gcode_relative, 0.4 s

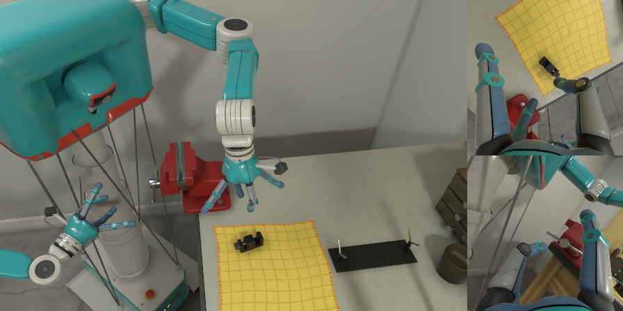R 220 -106 33, -12 97 21, 97 16 -16, 94, tips 0 -3 121, 73 0 123, 0 104 100, -72 0 123. L 566 41 138, 17 -5 -98, 85 -50 17, 39, tips 0 26 123, 91 0 113, 0 -26 123, -96 0 108. Camera 863 -394 751, -45 59 -67, 80 61 0

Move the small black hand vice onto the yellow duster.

M2
